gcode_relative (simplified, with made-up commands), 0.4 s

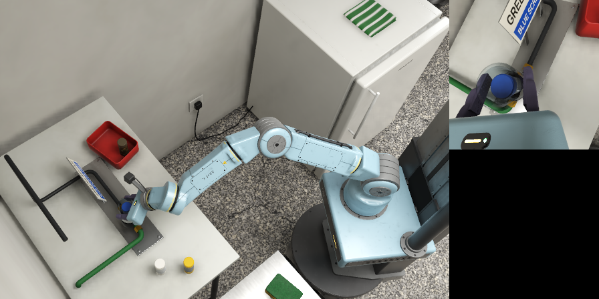R 848 -15 112, 71 -32 -62, -41 -91 0, 53. Base. Camera 707 642 1583, -11 -48 -87, -99 13 5

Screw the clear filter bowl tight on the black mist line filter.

G91 G1 X-10.8 Y4.3 Z-0.2 A-0.1 B0.0 C-23.8 S44.1
